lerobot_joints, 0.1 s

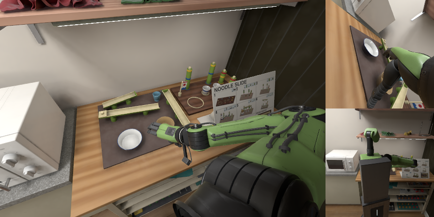R joints -39 76 141 -44 47, 381 -283 95, 34 -20 -92, 86 45 22, 96, tips 15 -33 111, 21 124 112, 4 125 114, -12 125 110. Torso joints 715. Base. Head -40 45. Camera 113 -53 643, 54 -45 -70, -64 -77 0
{"j1.pos": -38.9, "j2.pos": 76.3, "j3.pos": 140.7, "j4.pos": -44.0, "j5.pos": 47.0, "grip.pos": 100, "thumb_x.pos": 14.8, "thumb_y.pos": -32.6, "thumb_z.pos": 110.8, "index_x.pos": 21.1, "index_y.pos": 124.0, "index_z.pos": 112.2, "middle_x.pos": 3.8, "middle_y.pos": 125.1, "middle_z.pos": 113.5, "ring_x.pos": -12.3, "ring_y.pos": 124.7, "ring_z.pos": 110.0, "t1.pos": 715.4, "forward.pos": 0.0, "left.pos": 0.0, "turn_left.pos": 0.0, "pan.pos": -39.9, "tilt.pos": 44.8}

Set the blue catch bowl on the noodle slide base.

{"j1.pos": -34.5, "j2.pos": 62.5, "j3.pos": 141.7, "j4.pos": -50.6, "j5.pos": 39.4, "grip.pos": 100, "thumb_x.pos": 14.8, "thumb_y.pos": -30.9, "thumb_z.pos": 111.1, "index_x.pos": 21.2, "index_y.pos": 123.3, "index_z.pos": 112.7, "middle_x.pos": 3.7, "middle_y.pos": 124.0, "middle_z.pos": 113.8, "ring_x.pos": -12.4, "ring_y.pos": 124.2, "ring_z.pos": 110.4, "t1.pos": 715.3, "forward.pos": 0.0, "left.pos": 0.0, "turn_left.pos": 0.0, "pan.pos": -39.9, "tilt.pos": 44.8}
